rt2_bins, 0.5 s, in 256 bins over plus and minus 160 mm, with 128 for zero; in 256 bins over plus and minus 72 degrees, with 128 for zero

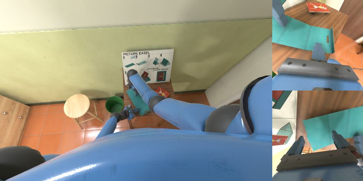R 535 -74 811, -5 -2 -100, -94 -34 5, 94. L 364 -80 780, 29 -78 -56, -94 -34 0, 0. Base. Camera 89 -11 1701, 44 -8 -89, -19 -98 0

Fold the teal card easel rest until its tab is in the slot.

0 122 126 117 130 124 129 0 128 128 128 128 128 128 255 128 128 128
